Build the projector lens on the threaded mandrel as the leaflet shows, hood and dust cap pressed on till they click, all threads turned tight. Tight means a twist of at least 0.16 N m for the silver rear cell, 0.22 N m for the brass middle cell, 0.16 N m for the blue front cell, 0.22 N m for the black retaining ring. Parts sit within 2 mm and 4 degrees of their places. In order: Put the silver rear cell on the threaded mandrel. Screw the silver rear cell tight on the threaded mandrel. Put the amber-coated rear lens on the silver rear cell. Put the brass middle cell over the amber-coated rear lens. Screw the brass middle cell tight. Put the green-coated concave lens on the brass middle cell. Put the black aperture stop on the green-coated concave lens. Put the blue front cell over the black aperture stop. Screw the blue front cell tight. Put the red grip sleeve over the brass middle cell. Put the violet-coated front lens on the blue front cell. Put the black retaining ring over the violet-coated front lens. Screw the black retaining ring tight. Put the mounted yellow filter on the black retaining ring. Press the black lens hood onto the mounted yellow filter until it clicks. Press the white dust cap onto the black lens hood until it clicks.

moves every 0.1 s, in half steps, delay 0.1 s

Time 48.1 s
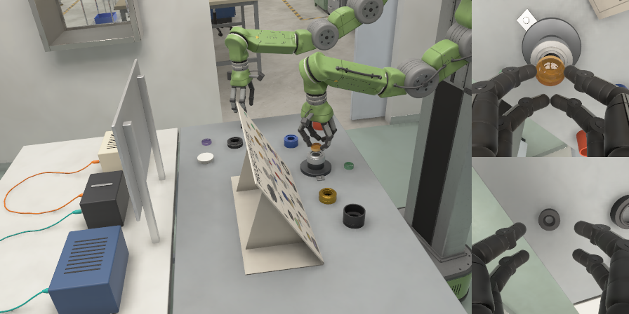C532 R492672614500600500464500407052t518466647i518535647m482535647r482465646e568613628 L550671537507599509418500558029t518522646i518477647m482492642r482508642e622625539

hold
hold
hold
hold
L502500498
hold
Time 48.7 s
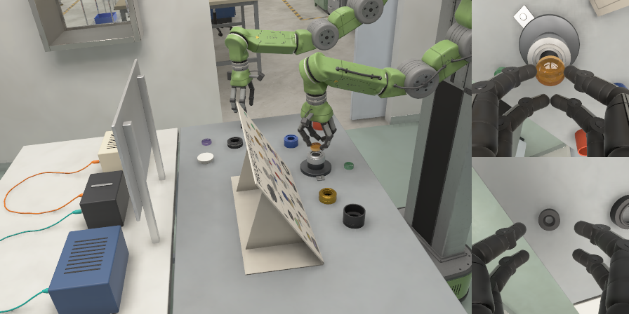C532 R492672614500600500464500407052t518466647i518535647m482535647r482465646e568613628 L550672537506599510418500558029t518522646i518477647m482492642r482508642e622625540

hold
hold
L502506498
L504514499
L504516499
L502514500
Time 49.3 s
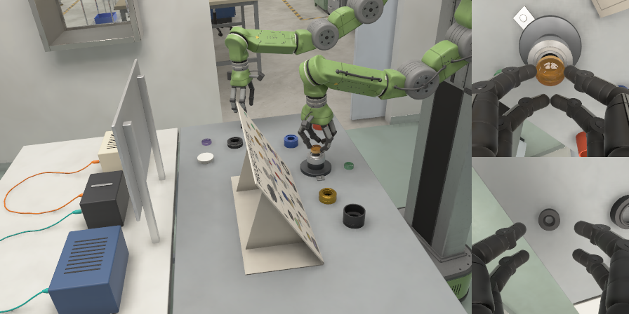C532 R492672614500600500464500407052t518466647i518535647m482535647r482465646e568613628 L551674537507599510418500558029t518522646i518477647m482492642r482508642e622626539

L502510500
L502506500
L500504498
L501504496t500493498i500511497
L501504496t500498499i500504499
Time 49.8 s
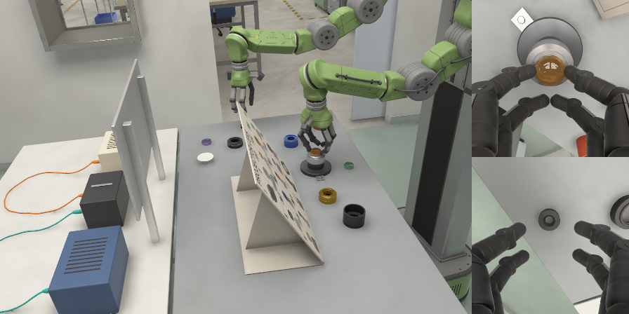C532 R492672614500600500464500407052t518466647i518535647m482535647r482465646e568613628 L550676537506599509418500558029t518522646i518477647m482492642r482508642e622627539

L502506498t500501500i500499500m500499500r500501500
Lt500501500i500499500m500498500r500502500
Lt500502500i500498500m500497500r500503500
Lt500502500i500497500m500497500r500503500
Lt500506500i500493501m500491502r500509502
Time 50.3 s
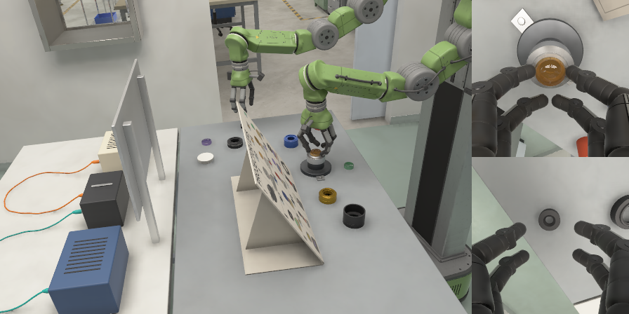C532 R492672614500600500464500407052t518466647i518535647m482535647r482465646e568613628 L550677537506599509418500557032t518524647i518476646m482490642r482510642e622627539

L502502498t500508500i500489501m500484503r500516503
Li500489501m500484504r500516504
Lt500502500i500489501m500488503r500512503
Li500496500m500493501r500507501
L502496500i500503499
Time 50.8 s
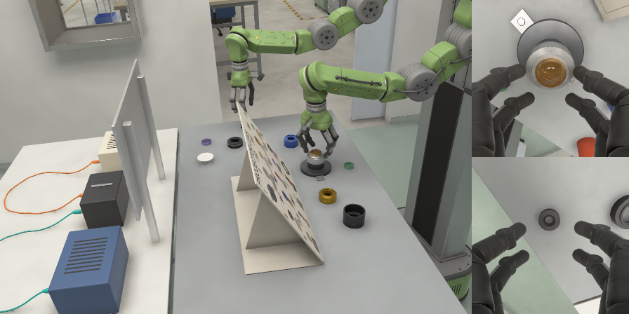C532 R492672614500600500464500407052t518466647i518535647m482535647r482465646e568613628 L550678536506599509418500558052t518532647i518464647m482472646r482528646e622628539

L502492500i500505499m500498500r500502500
L502486500i500504500
L502478500
L503470494500496500500t500503500i500498500m500496500r500504500
L503460458496474499500i500498500
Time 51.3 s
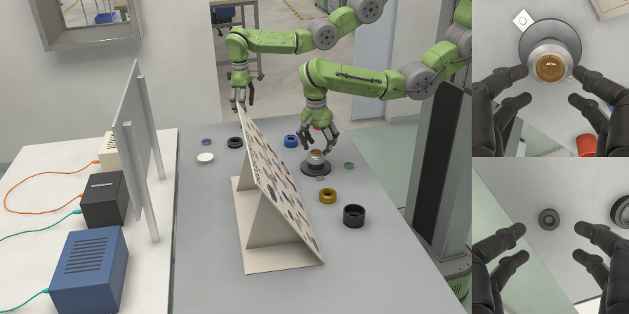C532 R492672614500600500464500407052t518466647i518535647m482535647r482465646e568613628 L550674536506599509418500557047t518531647i518468647m482470646r482530646e622627539

L501458419492450499500t500502500
L504478397492438499500
L509506392492436501500
L509528392490436500500
L506536396489438502500
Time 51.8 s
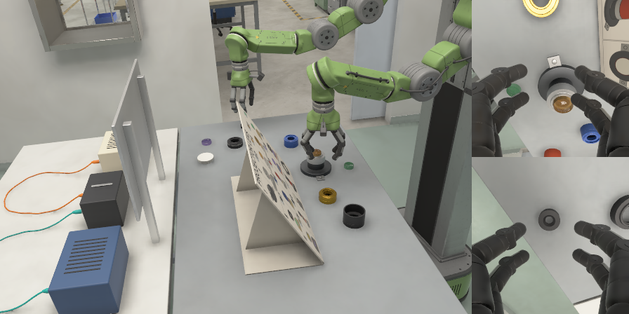C532 R492672614500600500464500407052t518466647i518535647m482535647r482465646e568613628 L551670514503600506401502513051t518534647i518466646m482466646r482534646e621625533

L504532412491446503500
L501524431493458503500
L499516453495470503500
L501508470496480501500
L502502484
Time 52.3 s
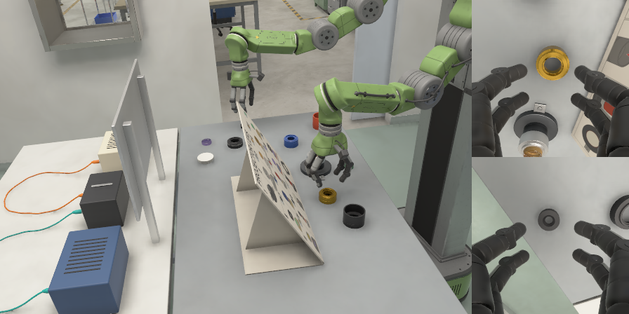C532 R492672614500600500464500407052t518466647i518535647m482535647r482465646e568613628 L551677494500600501404500473051t518534647i518466646m482466646r482534646e620628526

hold
hold
hold
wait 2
L502500502
hold
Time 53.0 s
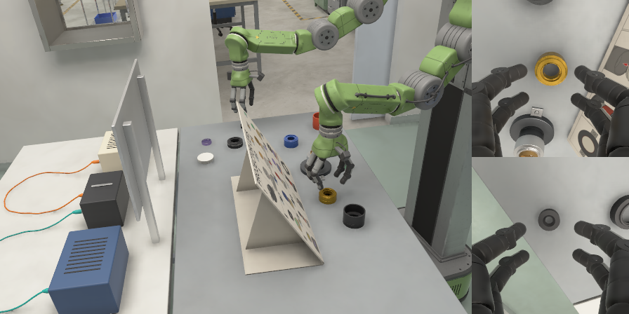C532 R492672614500600500464500407052t518466647i518535647m482535647r482465646e568613628 L551677493500600500404500471051t518534647i518466646m482466646r482534646e620628526

L502498502
hold
hold
L500522500
L500546500
L500550500
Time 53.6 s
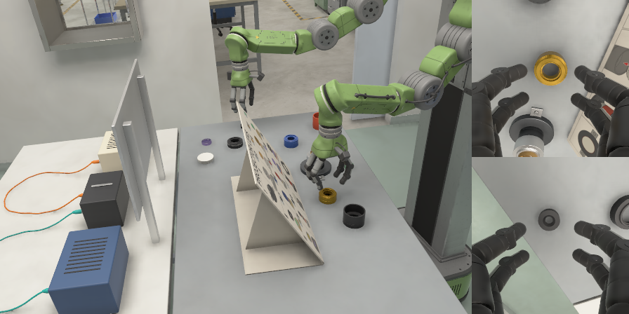C532 R492672614500600500464500407052t518466647i518535647m482535647r482465646e568613628 L551679493500600500404500471051t518534647i518466646m482466646r482534646e620629526

L500542500t500497500i500503500m500502500r500498500
L502528500t500495500i500505500m500504500r500495500
L504516501t500495500m500504500
L504506501t500495500i500505500m500504500r500495500
L502504500t500495500i500505500m500504500r500496500
